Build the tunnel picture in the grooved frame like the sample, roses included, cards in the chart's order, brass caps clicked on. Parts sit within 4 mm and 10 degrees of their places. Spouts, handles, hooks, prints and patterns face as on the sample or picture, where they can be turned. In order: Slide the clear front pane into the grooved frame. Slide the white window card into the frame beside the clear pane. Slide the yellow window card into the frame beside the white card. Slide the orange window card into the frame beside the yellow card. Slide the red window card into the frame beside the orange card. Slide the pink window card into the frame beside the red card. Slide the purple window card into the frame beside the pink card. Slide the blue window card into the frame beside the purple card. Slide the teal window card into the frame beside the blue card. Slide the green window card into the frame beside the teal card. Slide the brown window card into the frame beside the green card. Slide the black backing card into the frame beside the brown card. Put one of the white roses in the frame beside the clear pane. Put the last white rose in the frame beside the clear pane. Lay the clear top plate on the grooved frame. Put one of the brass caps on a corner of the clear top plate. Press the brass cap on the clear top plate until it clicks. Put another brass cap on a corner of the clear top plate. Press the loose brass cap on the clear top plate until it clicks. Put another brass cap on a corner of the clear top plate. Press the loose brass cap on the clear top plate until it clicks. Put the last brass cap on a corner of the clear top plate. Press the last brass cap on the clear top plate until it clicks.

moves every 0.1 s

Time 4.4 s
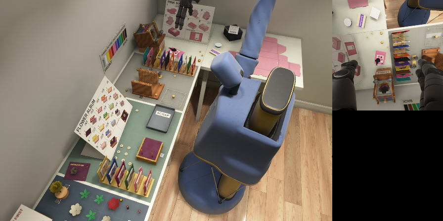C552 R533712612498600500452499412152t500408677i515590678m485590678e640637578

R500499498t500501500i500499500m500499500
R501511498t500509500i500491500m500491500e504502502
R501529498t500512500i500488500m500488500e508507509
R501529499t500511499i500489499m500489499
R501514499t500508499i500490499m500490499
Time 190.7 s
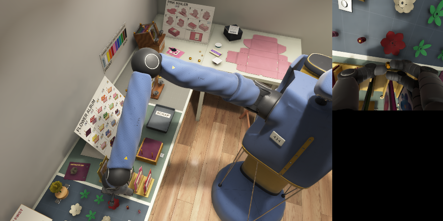C552 R443791355494598517402491517001t500486658i515514660m485507659e486649428

R498461491e507487495
R499453493e509483499
R500447498501501500500i500495498e512479502
R501443501501507500500e513478502
R501442502501514500500t500503498m500499500e512480501
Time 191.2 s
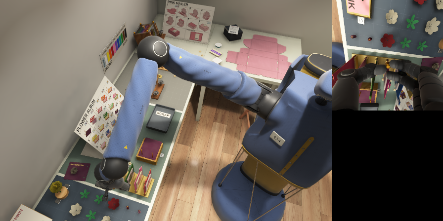C552 R443764353495598517403491523002t500486659i515513660m485508659e492638430

R501444503501517500500t500504497i500494497e512482500
R502449505501516500500m500498499e511484501
R504461511501513500500t500505497
R505472519501511500500t500506497i500493497m500498499e510486510
R507485530501511500500e510486517
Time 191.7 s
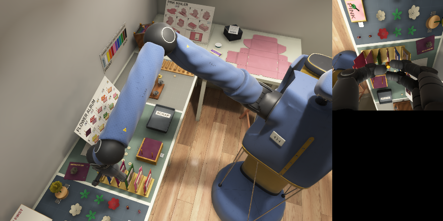C552 R444743360499598518412491547001t500486658i515514660m485506658e498628435

R509492537501513500500t500504498i500494497m500501500
R511498546501515500500t500502499i500495498m500502501
R512502553501516500500e505497543
R512503556500517500500e507497545
R514502555501517500500t500503498i500495497e510496544
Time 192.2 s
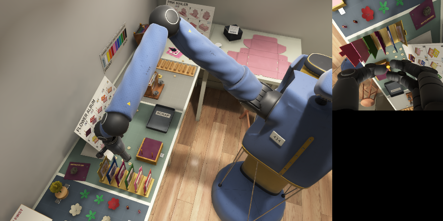C552 R449744387504598517429491570001t500486659i515514660m485507659e502624458

R514503555501517500500t500504498i500494497m500499500e511497542
R513503555501518500500t500504497e511501544
R512503556501518500500t500505497i500493496m500498499e514499542
R512503556501517500500e516498540
R513502555501517500500e519494535
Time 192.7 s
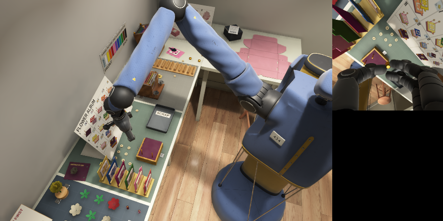C552 R456747417510598515456491589001t500486659i515514660m485506658e511622483

R513503555501517500500t500506497i500492496e518499538
R513502555502517500500m500499500e517506541
R513503556502517500500e521500535
R512503556501517500500e523498532
R513502555501517500500
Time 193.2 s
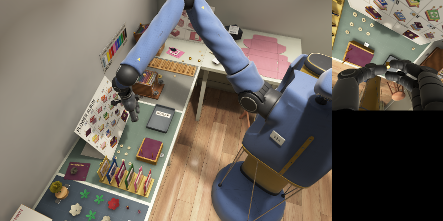C552 R462749446514598512486490599000t500487659i515514660m485505658e524621505

R513504555501517500500e521509536
R513504556502517500500e526496523
R513504556502518500500e527493519
R513502555502518500500e525499524
R512504555501517500500
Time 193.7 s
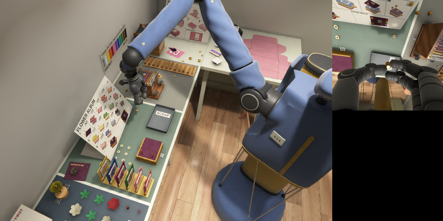C552 R469752476518598507519489598000t500487659i515514660m485505658e539622522

R512505556501517500500
R513507555501517500500
R513507554502517500500
R512508552502517500500
R511510548501516500500
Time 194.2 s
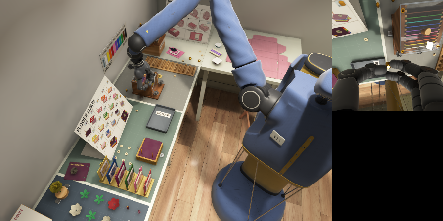C552 R475758505520598502549489586000t500487659i515514660m485505658e553625535

R509511540501514500500e511517522
R508511530501511500500e506518519
R505509519501506500500
R503506509t500504498i500493496m500501500
R502503502t500502499i500494497m500502501
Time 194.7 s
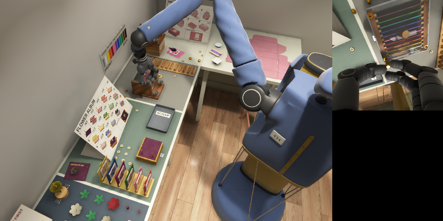C552 R477763517520598499560488579000t500486659i515514660m485505658e559630543

R501501500
R501500500501500500500
hold
R501499499
R501499499
hold
